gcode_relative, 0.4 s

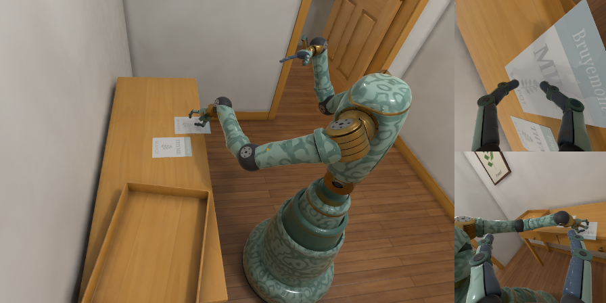R 343 -107 286, 11 99 -7, 92 -13 -36, 83, tips 0 -50 96, 0 49 97. L 584 140 20, 67 10 -74, -73 -11 -67, 24, tips 0 17 96, 0 -18 97. Camera 34 823 779, 33 -61 -72, -80 -58 12

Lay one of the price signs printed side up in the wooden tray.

T1 G91 G1 X0.3 Y-0.1 Z-0.1
T2 G91 G1 X-22.4 Y-21.4 Z22.7 A1.1 B-5.0 C1.7 S28.4
T2 M100 (thumb) 0.0 -0.1 0.6
